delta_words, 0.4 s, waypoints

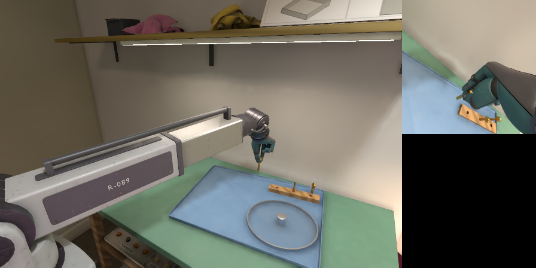R 221 452 838, 1 100 0, 52 -1 85, 0, tips 16 41 121, 23 52 120, 6 56 123, -8 29 69, -17 30 59. Base. Camera 586, -1 38 93, 100 3 0

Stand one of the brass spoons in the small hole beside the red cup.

R left 115 up 9 away 63 ccw 12t499506498i500498500m500494498r500500497l500500500
